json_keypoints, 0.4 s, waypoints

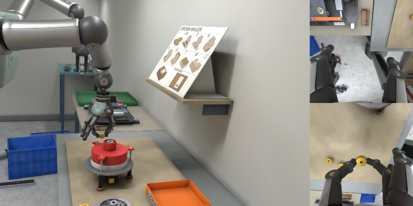R 481 -30 119, 0 -1 -100, -96 -27 0, 20, tips 0 -20 145, 23 81 144, 0 18 146, -23 77 145. L 399 393 322, 0 0 -100, 0 -100 0, 126, tips 0 76 145, 23 -74 147, 0 -74 147, -23 -74 147. Base. Camera 372 -1280 572, 25 94 -23, 97 -24 8
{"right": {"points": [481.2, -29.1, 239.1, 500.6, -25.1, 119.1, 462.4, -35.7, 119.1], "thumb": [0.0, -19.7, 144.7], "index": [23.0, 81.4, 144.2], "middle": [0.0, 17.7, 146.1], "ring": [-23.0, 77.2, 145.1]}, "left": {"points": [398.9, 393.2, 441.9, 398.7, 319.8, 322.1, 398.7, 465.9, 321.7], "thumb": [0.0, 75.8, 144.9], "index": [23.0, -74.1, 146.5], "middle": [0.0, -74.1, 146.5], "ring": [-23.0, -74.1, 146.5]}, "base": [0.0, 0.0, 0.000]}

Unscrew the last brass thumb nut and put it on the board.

{"right": {"points": [495.7, 36.2, 174.7, 508.8, 32.7, 54.8, 484.3, 37.3, 54.6], "thumb": [0.0, -4.2, 138.6], "index": [23.0, 81.1, 144.3], "middle": [0.0, -5.0, 136.6], "ring": [-23.0, 77.8, 145.0]}, "left": {"points": [398.2, 392.5, 442.4, 398.2, 319.2, 322.5, 398.1, 465.3, 322.2]}, "base": [-0.1, 0.0, 0.000]}
